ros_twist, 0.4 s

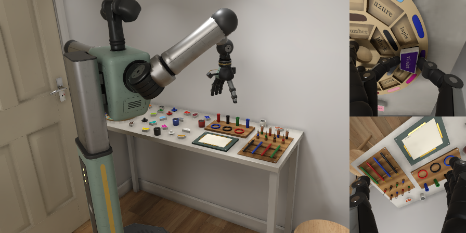R 518 -113 271, 0 0 -100, 0 100 0, 126, tips 0 -75 145, 23 74 147, 0 74 147, -23 74 147. L 198 706 32, -1 2 -100, -46 89 2, 25, tips 0 23 144, 23 -83 143, 0 -19 146, -23 -82 143. Base. Camera -399 -1347 797, 43 82 -38, 88 -48 -6

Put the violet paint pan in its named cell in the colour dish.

right_twist: {linear: {x: 0.000, y: 0.000, z: 0.000}, angular: {x: 0.00, y: 0.00, z: 0.00}}
right_gripper: {position: 0.126}
right_thumb: {thumb_x: 0.000, thumb_y: 0.000, thumb_z: 0.000}
right_index: {index_x: 0.000, index_y: 0.000, index_z: 0.000}
right_middle: {middle_x: 0.000, middle_y: 0.000, middle_z: 0.000}
right_ring: {ring_x: 0.000, ring_y: 0.000, ring_z: 0.000}
left_twist: {linear: {x: -0.003, y: 0.004, z: -0.004}, angular: {x: -0.15, y: -0.09, z: 0.00}}
left_gripper: {position: 0.010}
left_thumb: {thumb_x: 0.000, thumb_y: 0.000, thumb_z: 0.000}
left_index: {index_x: 0.000, index_y: 0.000, index_z: 0.000}
left_middle: {middle_x: 0.000, middle_y: 0.000, middle_z: 0.000}
left_ring: {ring_x: 0.000, ring_y: 0.000, ring_z: 0.000}
cmd_vel: {linear: {x: 0.000, y: 0.000}, angular: {z: 0.000}}
